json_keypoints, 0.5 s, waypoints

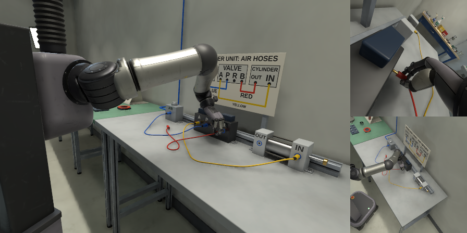R 491 -372 54, 8 -5 -100, -57 -82 0, 7, tips 12 28 104, 21 48 105, 4 48 104, -8 35 47. Base. Camera -286 -524 319, 88 40 -26, 43 -90 5
{"arm": {"points": [481.9, -366.2, 173.9, 498.8, -361.1, 54.4, 483.0, -383.6, 54.4], "thumb": [12.1, 28.1, 103.8], "index": [20.8, 48.1, 105.0], "middle": [4.5, 48.3, 104.4], "ring": [-8.2, 35.5, 46.9]}, "base": [0.0, 0.0, 0.000]}

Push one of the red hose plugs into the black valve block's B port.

{"arm": {"points": [491.2, -369.9, 173.8, 506.5, -368.0, 54.4, 495.0, -384.4, 54.3], "thumb": [14.4, 45.3, 97.7], "index": [18.6, 38.9, 101.4], "middle": [4.3, 41.1, 101.2], "ring": [-8.2, 35.5, 46.8]}, "base": [0.2, -0.1, 0.000]}
